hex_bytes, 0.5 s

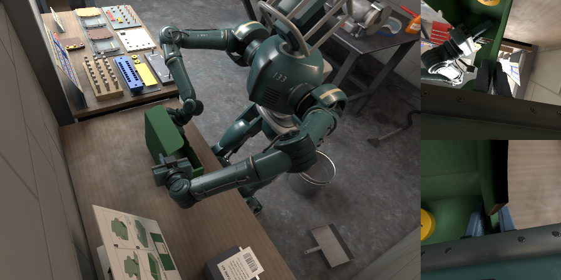R -114 832 684, -67 73 -16, -46 -24 85, 22. L -59 711 503, -34 42 84, -92 2 -38, 9. Base. Camera 1647, 10 77 64, 99 -13 0

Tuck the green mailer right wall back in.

7A97E086281080480CD488007EB802800800800EF0800800800
